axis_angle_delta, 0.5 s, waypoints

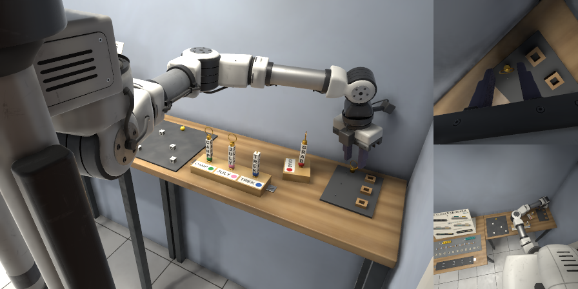R 822 -224 847, 22 -9 -97, -36 -93 0, 35. Base. Camera 50 -386 1323, 66 54 -52, 63 -77 -1

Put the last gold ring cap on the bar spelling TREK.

position: -0.1 0.0 -1.4; rotation: -0.64 -0.75 0.17 0.1; gripper: 0.0
